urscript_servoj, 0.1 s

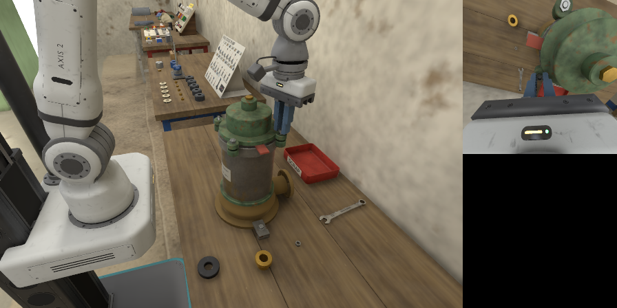R joints 7 10 110 0 60 148, 505 -53 298, 0 1 -100, -41 91 1, 12. Torso joints 434. Base. Camera 260 -515 582, 21 79 -58, 96 -26 -2
servoj([0.1214, 0.1781, 1.9114, 0.0081, 1.0533, 2.5913])
rq_move(227)
set_torso([0.434])
set_base([0.000, 0.000, 0.0000])

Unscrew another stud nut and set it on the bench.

servoj([0.1209, 0.1781, 1.9119, 0.0089, 1.0531, 2.5729])
rq_move(255)
